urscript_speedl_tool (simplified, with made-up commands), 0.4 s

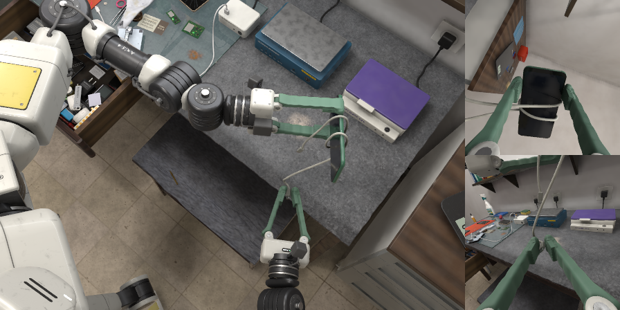R 109 965 256, 12 15 98, 99 5 -13, 9. L 178 788 359, 99 4 -10, 5 -98 19, 75. Camera 1416, -2 94 34, 100 2 0

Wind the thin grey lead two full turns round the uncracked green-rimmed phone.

right: speedl(in_tool([0.198, -0.155, -0.027, 0.01, -0.11, 1.15]), a=5)
right: rq_move(254)
left: speedl(in_tool([0.002, -0.159, 0.065, 0.07, 0.01, -0.01]), a=5)
left: rq_move(120)
